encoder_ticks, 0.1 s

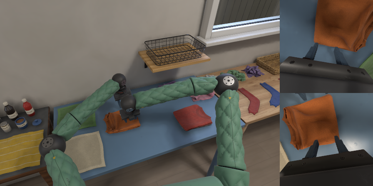R joints 127 30 -112 113 -81 80 -99, 708 -46 861, 30 -12 -95, -7 -99 11, 53. L joints 99 19 -82 81 100 -96 -121, 850 -55 861, 0 -11 -99, 7 99 -11, 54. Torso joints 332. Base. Camera -35 186 1714, 72 -29 -64, -38 -93 -1
3490,2388,775,3339,1124,2954,925,53,3178,2268,1110,2970,3182,957,677,54,332,0,0,2048

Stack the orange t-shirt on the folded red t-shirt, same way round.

3477,2436,778,3364,1109,2922,923,55,3183,2232,1092,2951,3166,935,688,54,332,0,0,2048
